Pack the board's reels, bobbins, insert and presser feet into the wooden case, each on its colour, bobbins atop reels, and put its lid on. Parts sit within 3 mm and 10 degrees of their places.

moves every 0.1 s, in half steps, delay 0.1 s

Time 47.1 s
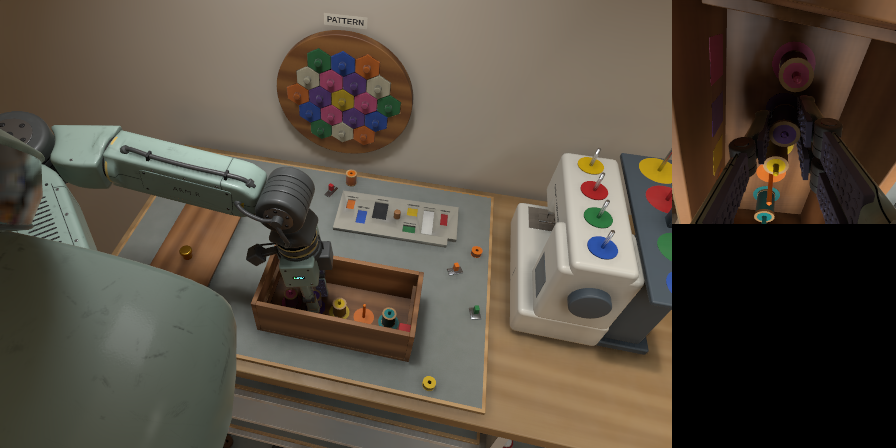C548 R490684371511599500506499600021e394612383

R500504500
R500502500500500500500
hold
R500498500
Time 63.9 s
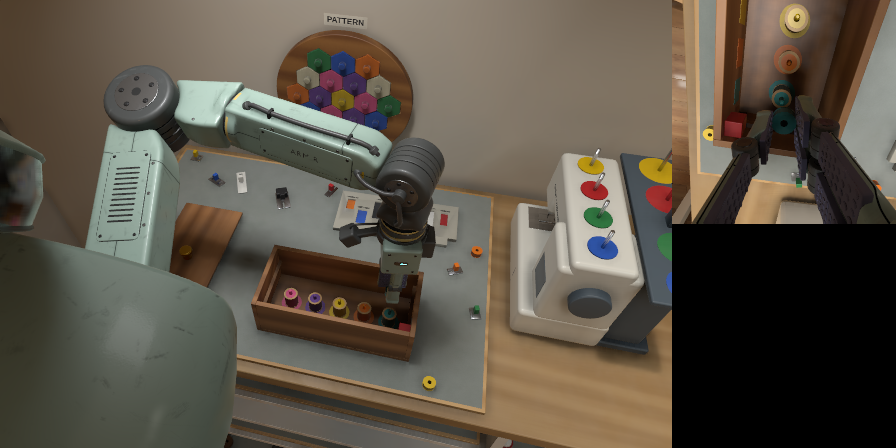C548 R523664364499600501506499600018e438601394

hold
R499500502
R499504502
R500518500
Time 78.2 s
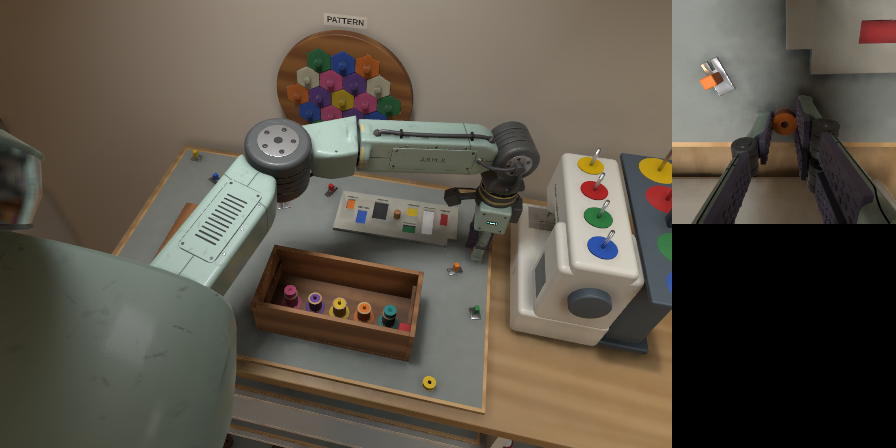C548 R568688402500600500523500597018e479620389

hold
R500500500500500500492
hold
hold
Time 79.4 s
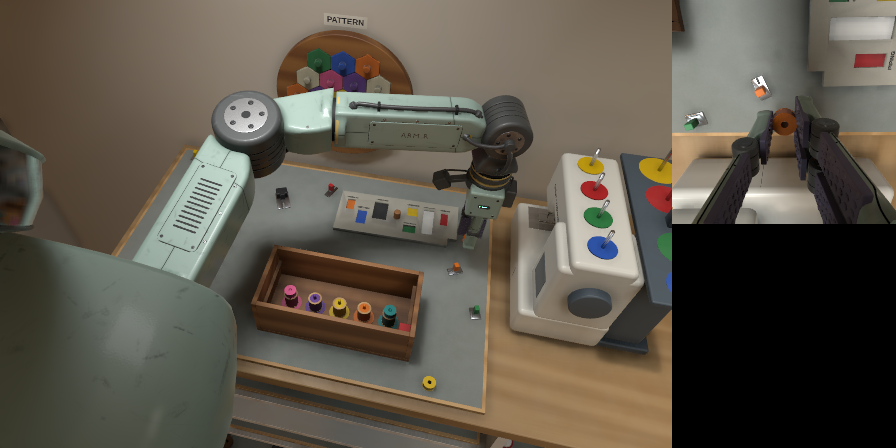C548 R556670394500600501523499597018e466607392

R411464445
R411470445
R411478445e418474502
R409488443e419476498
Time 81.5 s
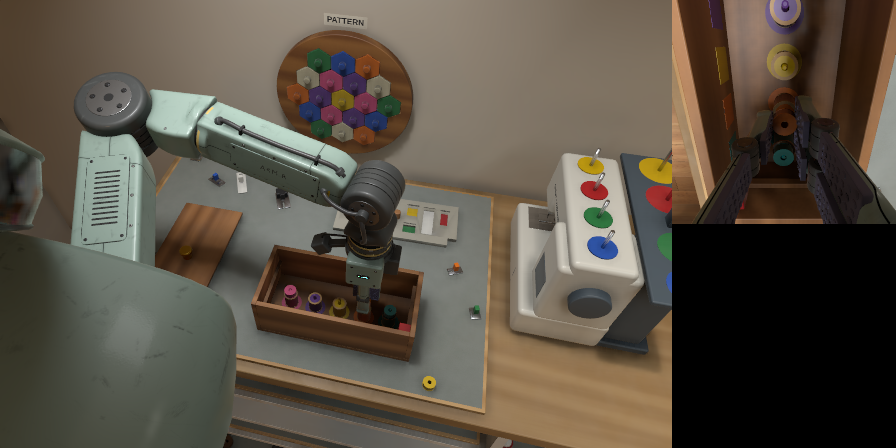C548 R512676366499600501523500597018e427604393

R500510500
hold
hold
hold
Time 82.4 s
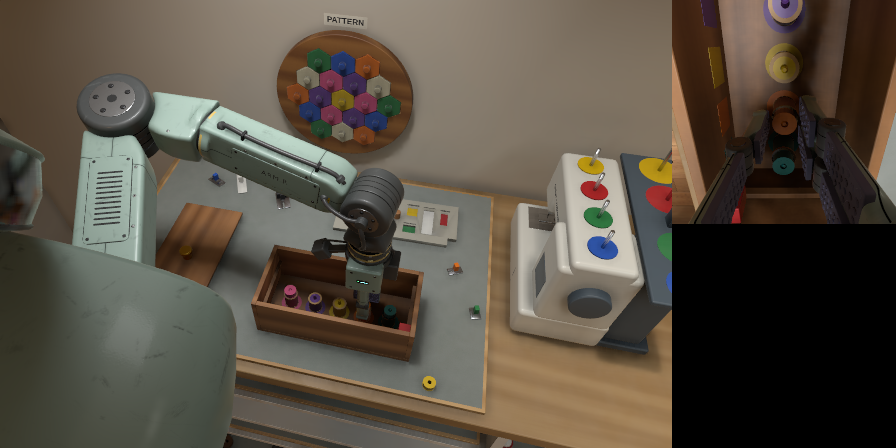C548 R512678366499600501523500597027e427604393

hold
R500494500
R500482500
R503460497500500500509
R508440491500502500500
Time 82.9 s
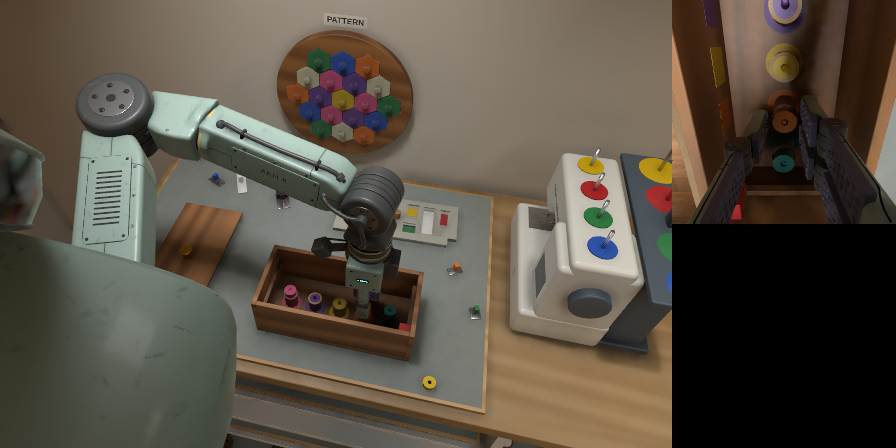C548 R512674366500600501523500597028e426603393

R518434478500504500500
R532440461500506500500e545500506
R546458444500510500500
R558478429500512500500
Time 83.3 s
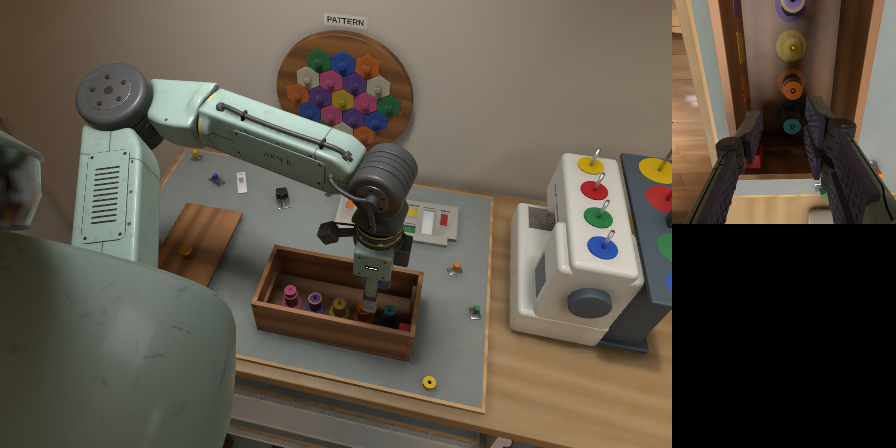C548 R517662360500600501526499596036e435601393

R566492420500514500500
R565504418497514500500
R558516426498512499500e594498487
R547534440500510500500e578502487
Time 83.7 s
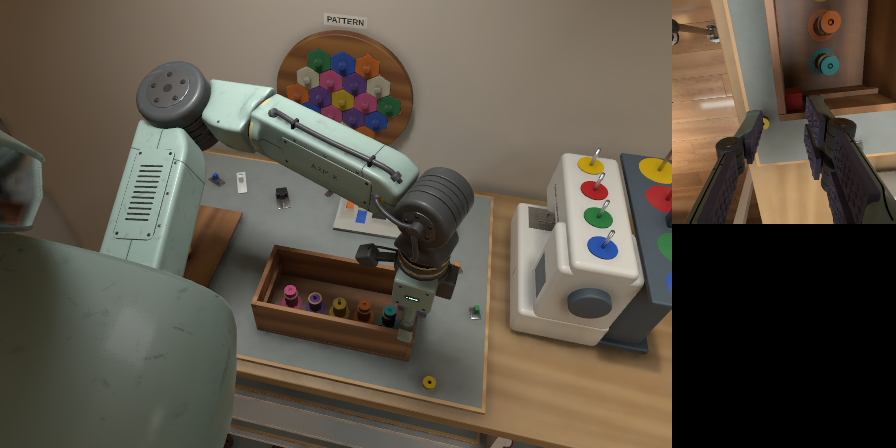C548 R530661344499600500536500593036e456599392

R534550458e559514491
R518564478498502499500e534528500
R506562492e515528504
R500544497
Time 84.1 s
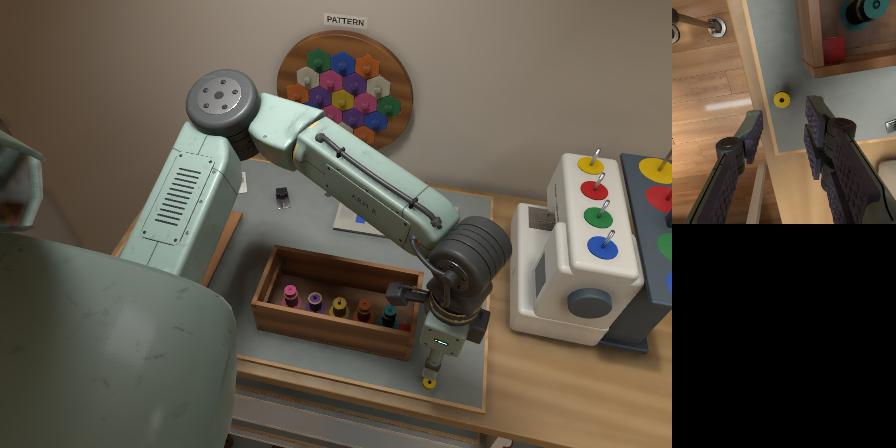C548 R536674336499600500539500592036e466603391

R500524500
hold
hold
hold
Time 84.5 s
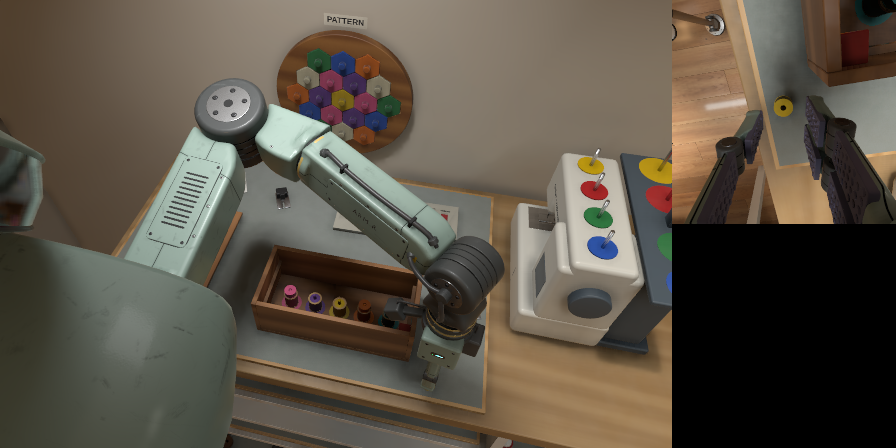C548 R536677336500600500539500592036e466605391

R501524498
R501546498500502500500
R501550498
R501538498500500500476e510514500
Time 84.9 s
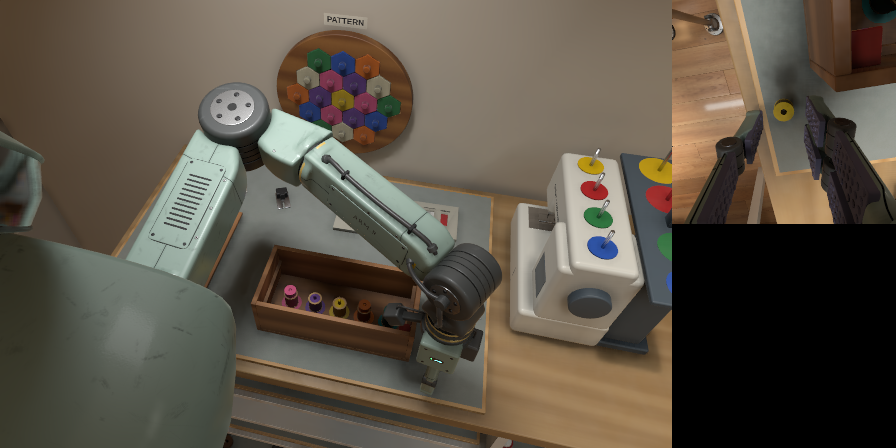C548 R537684336500600500540500592036e467609392

R500522500
R500510500
hold
hold
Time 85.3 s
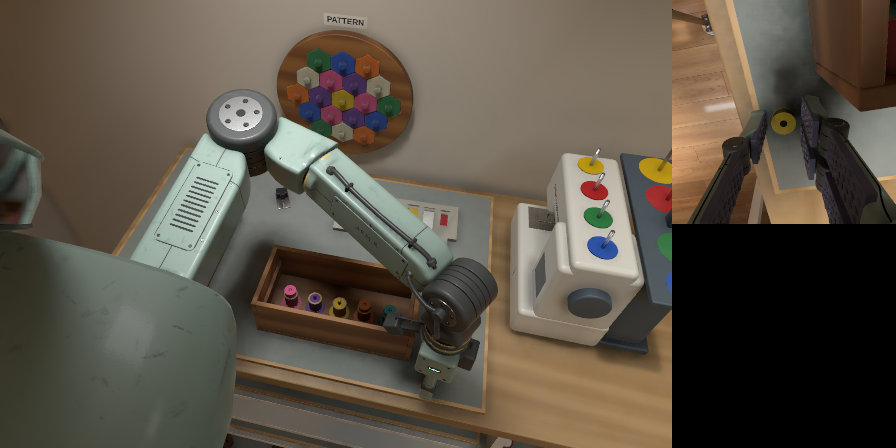C548 R537688336499600500540500592021e468610392

hold
hold
R500500500500500500492
hold
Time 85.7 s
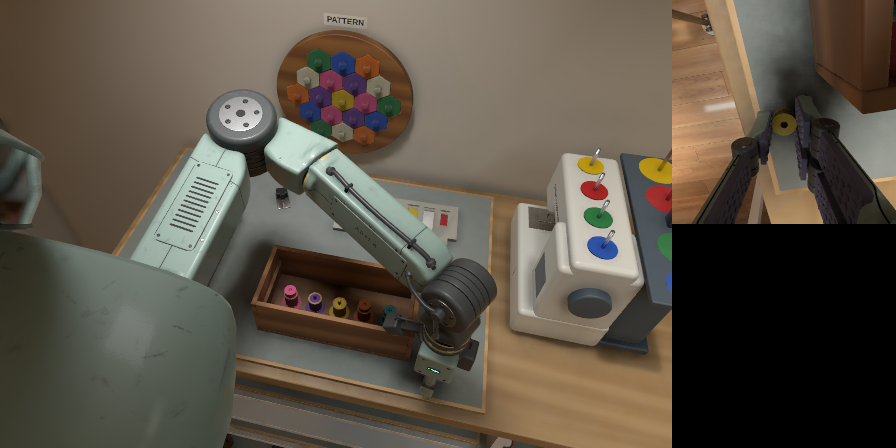C548 R537687336500600500540500592018e468610392

hold
R500488500
R500474500
R500452500
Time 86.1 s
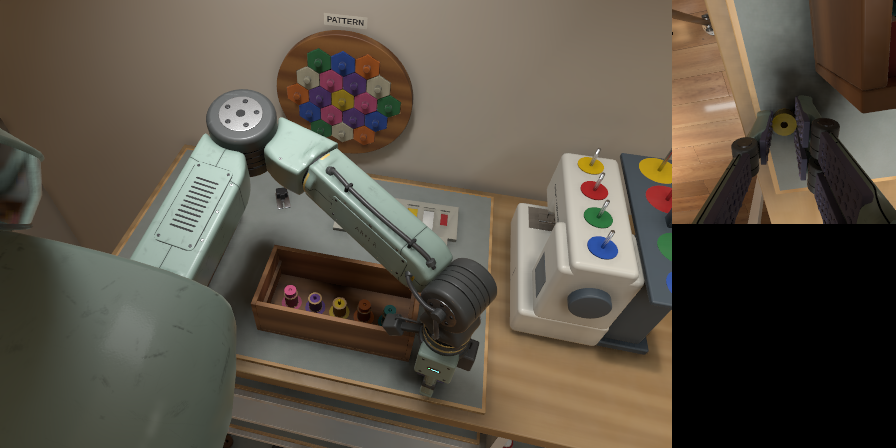C548 R537686336500600500540500592018e468609392

R502430501e491464492
R497416503e484456492
R492412506e477458494
R479428519500500500500
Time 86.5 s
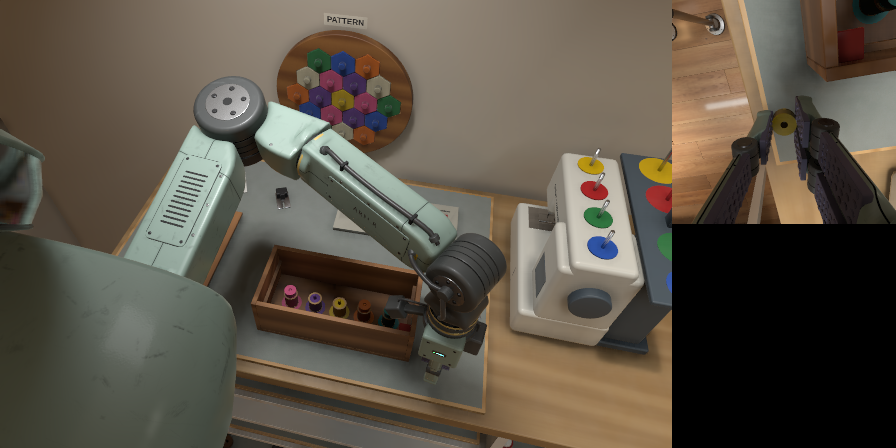C548 R536671336500600500540500592018e464601391

R466448535
R449476549
R436494562e406506516
R427504567e397512511
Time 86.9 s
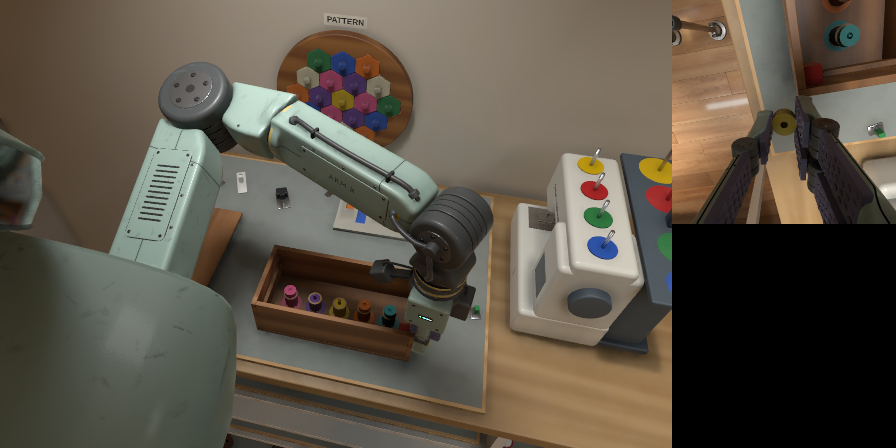C548 R526662346500600500540500592018e449600393

R426506568e396518507
R424508570e395524502
R428508568e399520494
R435508563
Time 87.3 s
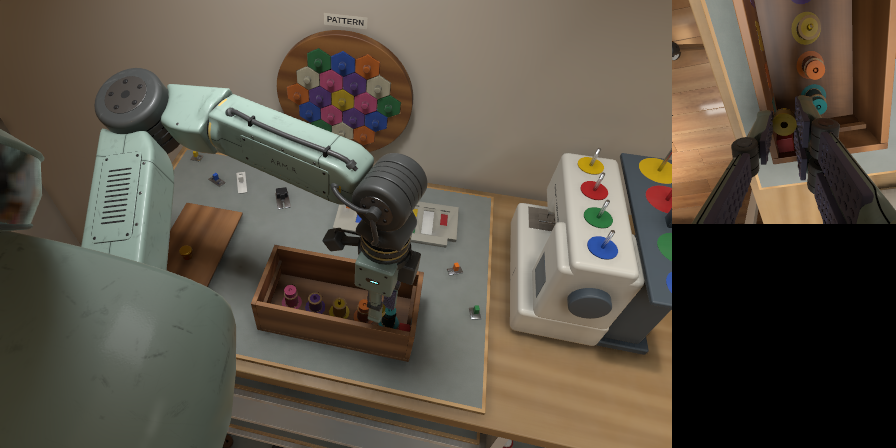C548 R512663358500600500540500592018e426604393

R446504554
R464504535
R478502521
R491502508
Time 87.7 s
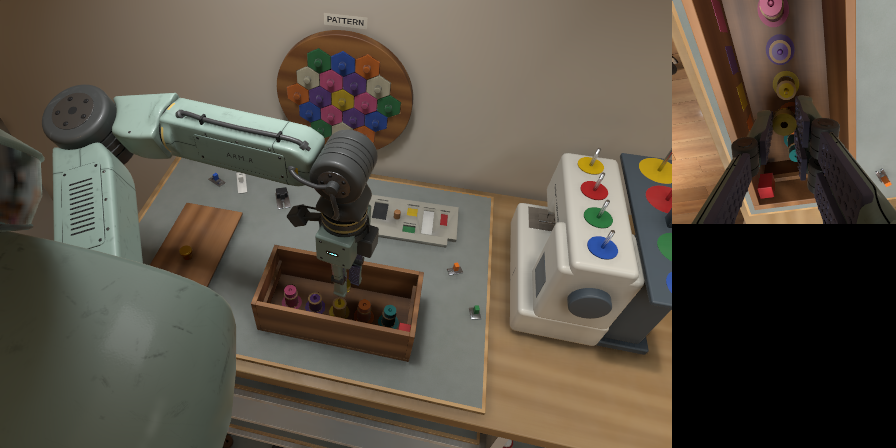C548 R502664368500600500540500592018e414608391

hold
R500500500
hold
R500502500
R500520500
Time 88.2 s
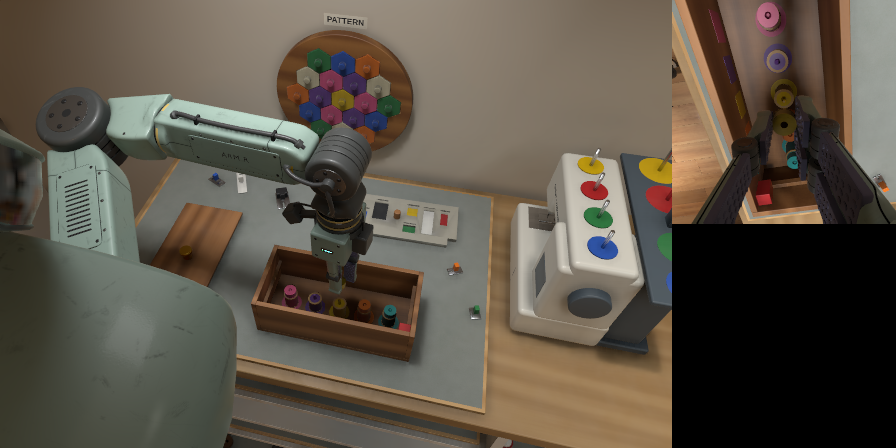C548 R501664369500600500540500592018e413608391

R500538500
R500550500e500514503
R500552500e500514503
R498540499e500516503
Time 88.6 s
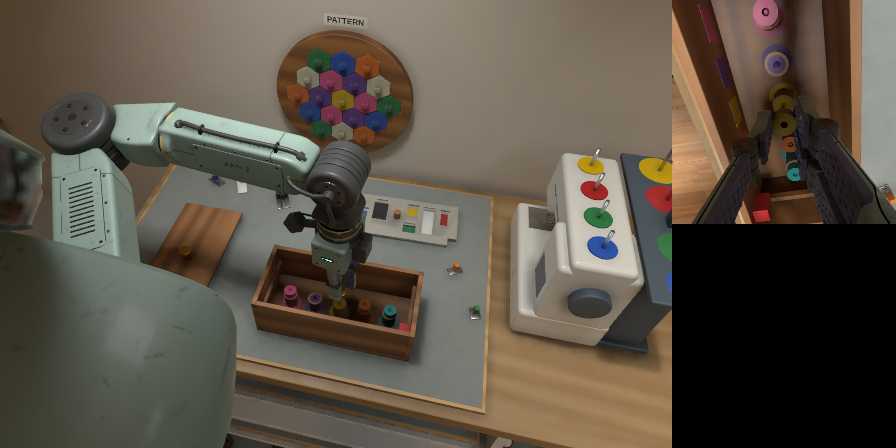C548 R501672369499600500540500592018e414611392

R500526500
R500516500
R500512500
hold
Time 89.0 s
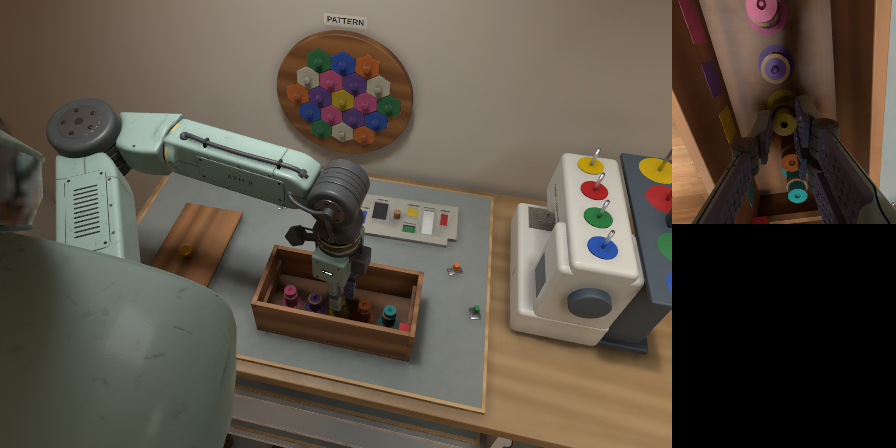C548 R501678369500600500540500592018e414614392

hold
hold
R500500500500500500510
R500500500500500500509
hold
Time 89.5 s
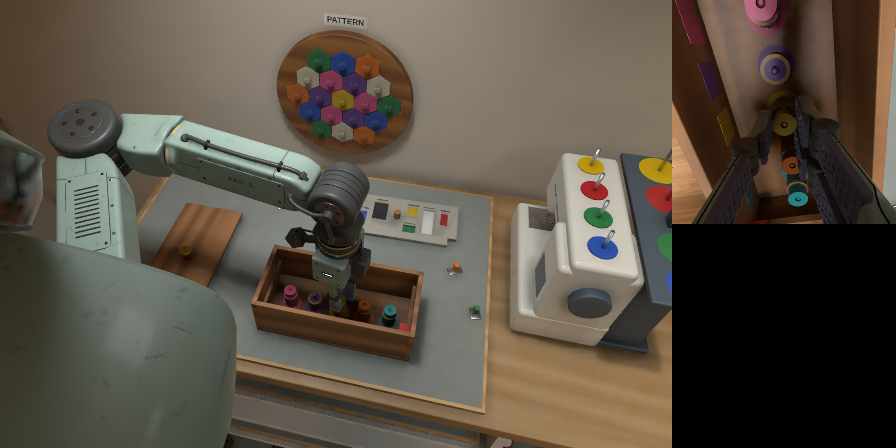C548 R501678369500600500540500592021e414614392

hold
R500494500
R500482500
R494464501500502500500
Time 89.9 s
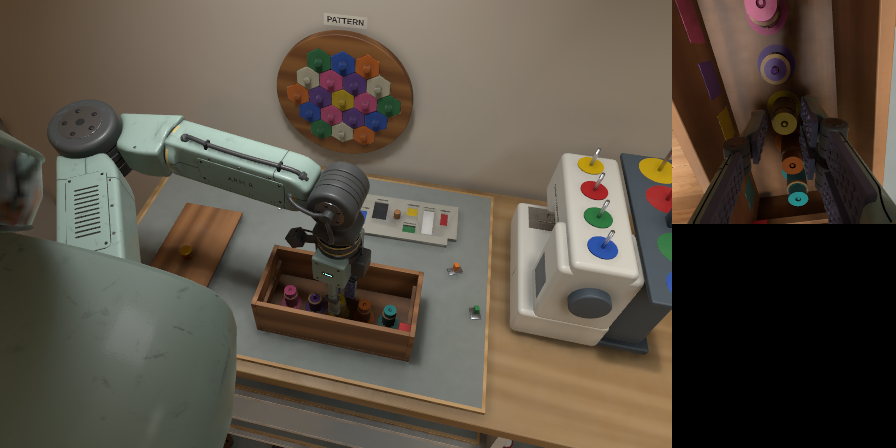C548 R501677368500600500540500592027e414613392

R484448500500504497500
R467442502498508496503
R443446503496514492500e419502467
R422460503493522489500e393526454
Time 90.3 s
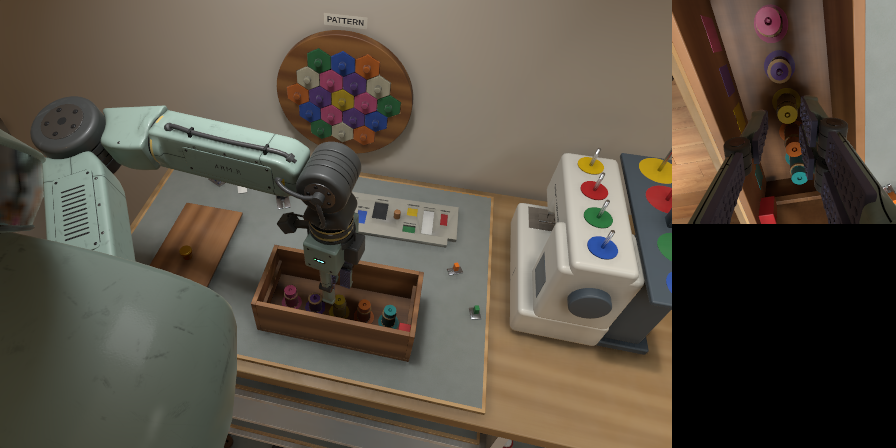C548 R496667369502600499544500590030e404611388

R408476502490526487500e379552439
R402490502490526487500e379568426
R397496503490528487500e387578414
R397500503490526490500e400576410
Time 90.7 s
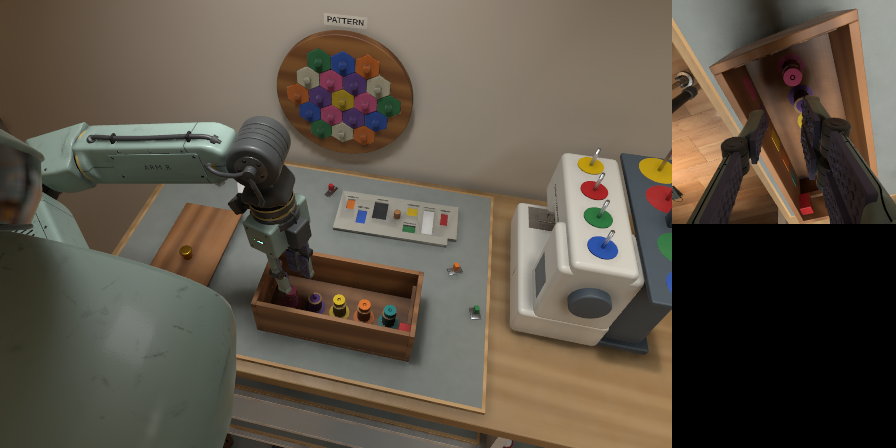C548 R474662369513599491561499579030e378625372

R399506503491520492500e415546402
R404518504494512498500e422522397
R412536503e433504396
R425550503e445504403
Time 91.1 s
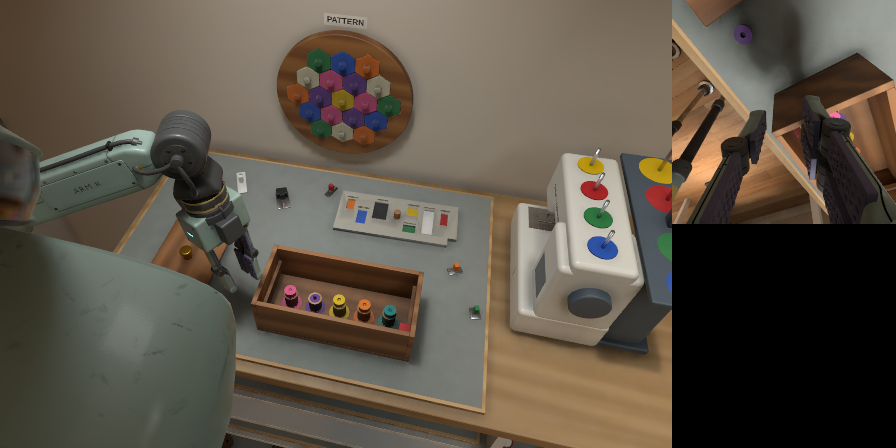C548 R454665370516598486569499573030e362632351

R438556503e462516420
R457548501500500500500e479526444
R473534501e488524464
R486518501
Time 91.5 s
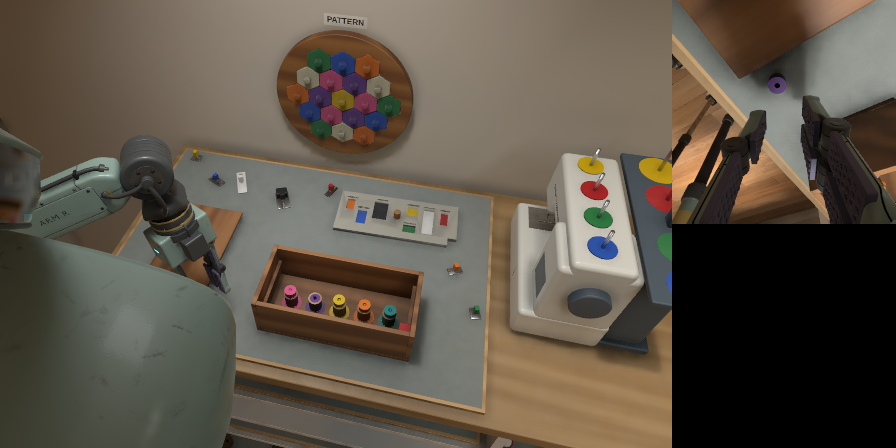C548 R444675370517598485569499573030e356636337

hold
hold
hold
R500526500
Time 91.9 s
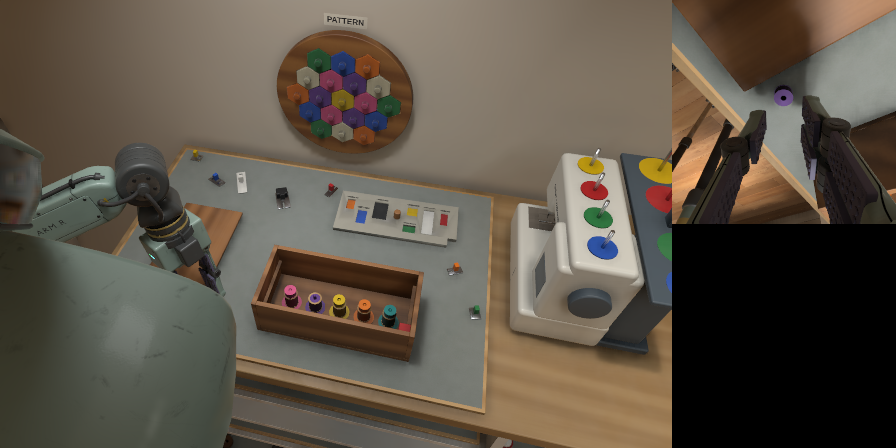C548 R443676370516598485569499573030e356637336

R500550500
R500552500
R500536500500500500482
R500520500
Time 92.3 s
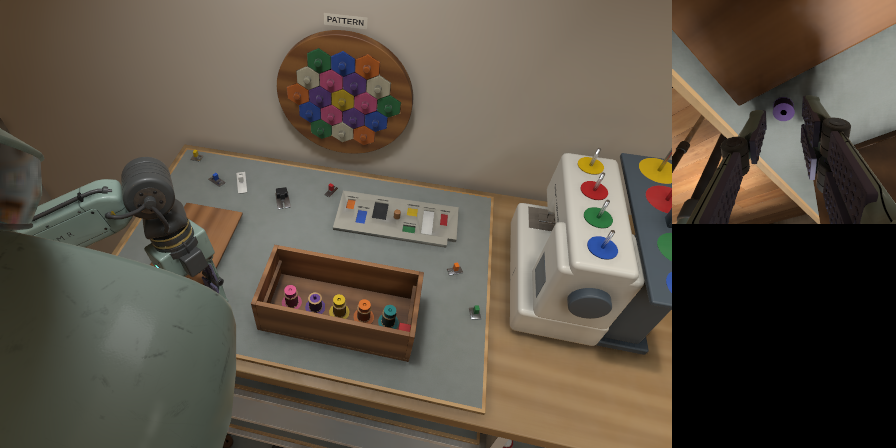C548 R443685370516598485569500573030e356643335

R500510500
hold
hold
hold
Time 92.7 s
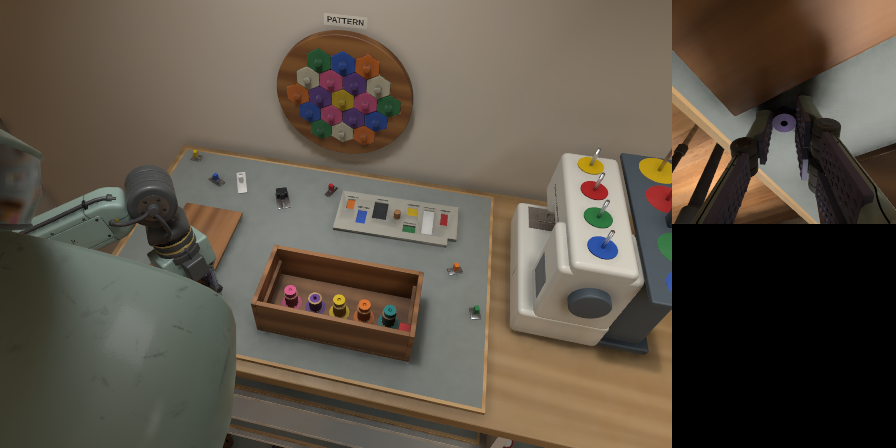C548 R443687370516598485569500573019e356643334

hold
R500488500500500500490
R501474498
R507452501
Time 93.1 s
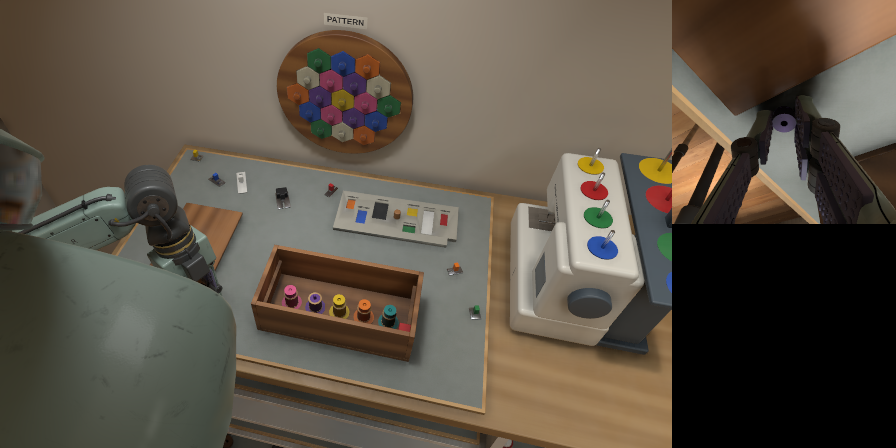C548 R443685370516598485569500573019e356642335

R516436500500498500500e506458531
R531426500500496500500e512446546
R548424501500494500500e523438563
R566430502497494500500
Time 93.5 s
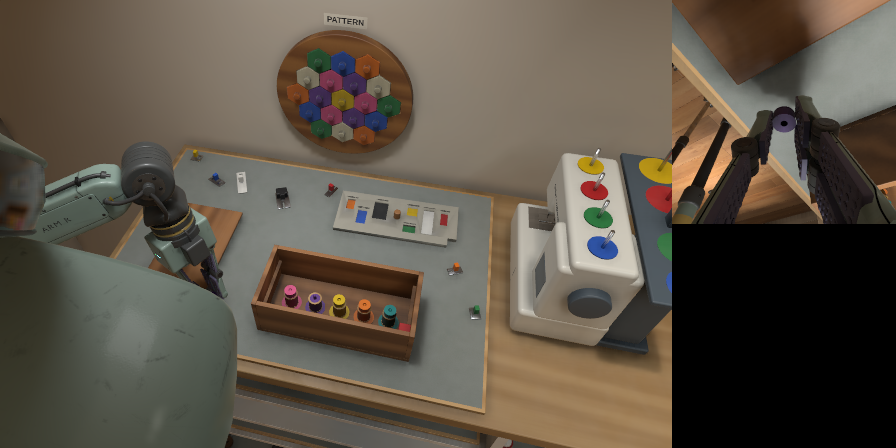C548 R448671370516598487567499574019e359632344

R578442502498492499500
R587462502498490499500e553446583
R591480503498490499500e559450580
R597498502500490497500e570460578
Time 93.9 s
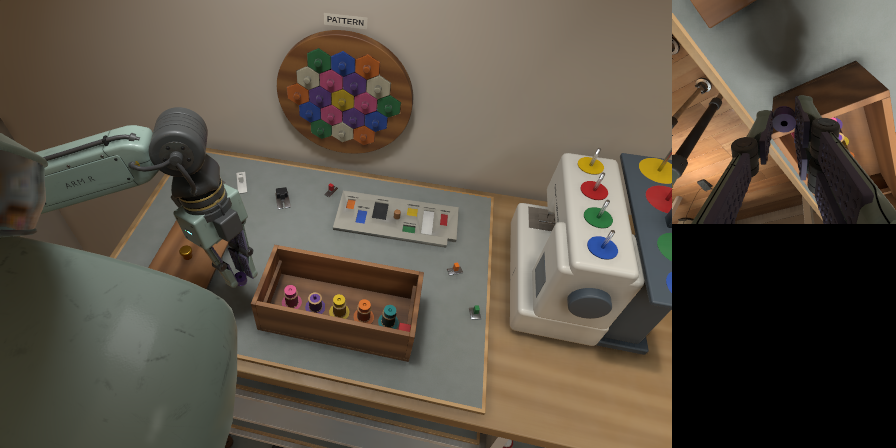C548 R464660371516598486563500578019e370619362

R600510502501488498500e576472578
R588514503501490498500e570480566
R576512503501492498500e563482552
R551508504500494497500e541488532
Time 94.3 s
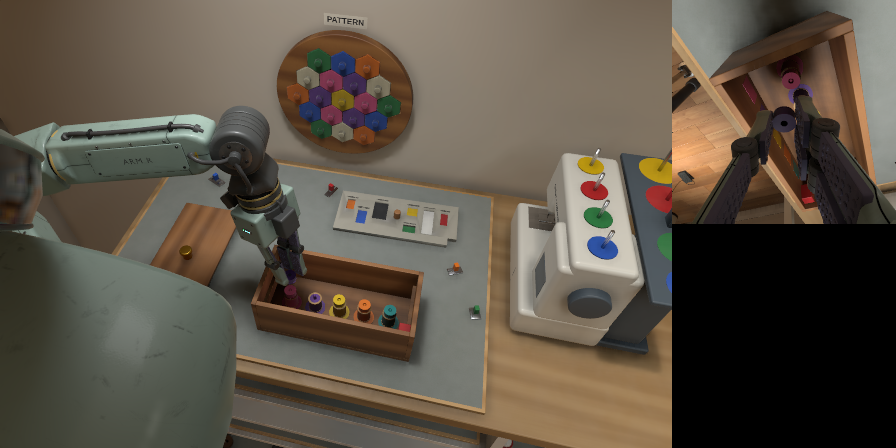C548 R486662371517598488556500583019e385614377

R528504500e523496516
hold
R503500500
hold
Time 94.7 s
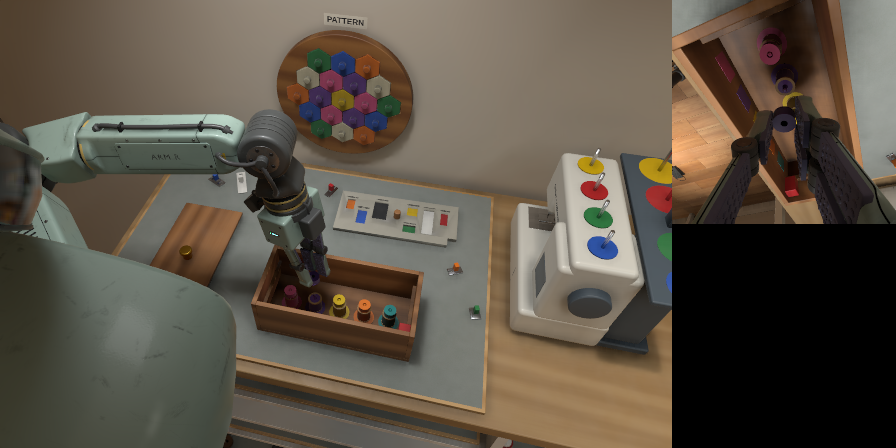C548 R489663371518598488555500583019e388613379

hold
R499520502
R499540502
R500552500
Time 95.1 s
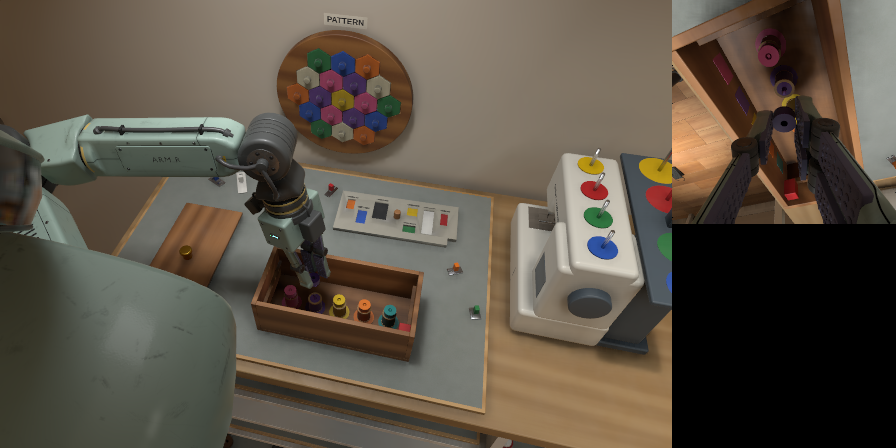C548 R489667372518598488555500583019e388616379

R500552500e499518502
R500542500
R500526500
R500514500
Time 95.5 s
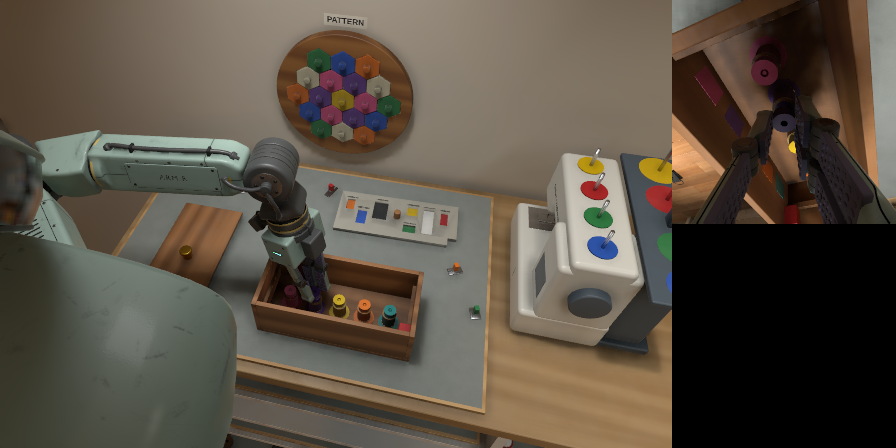C548 R489676372518598488555500583019e388619380

R500510500
R500506500
hold
hold
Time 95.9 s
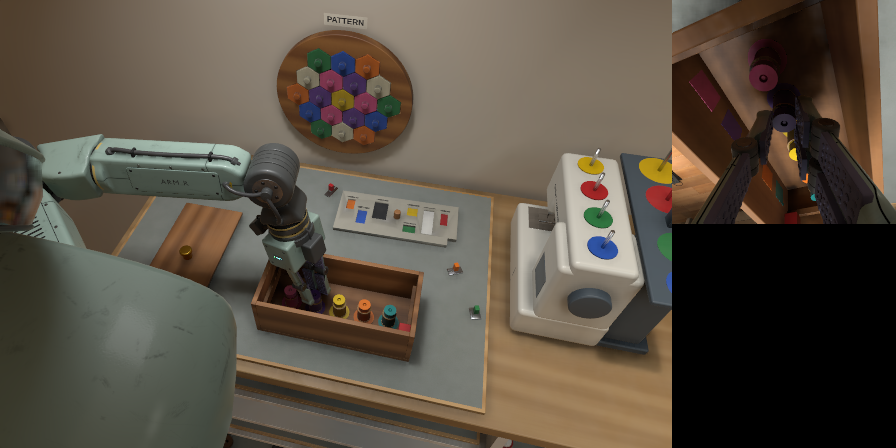C548 R489677372518598488555500583019e388620380

R500500500500500500510
R500500500500500500509
hold
hold
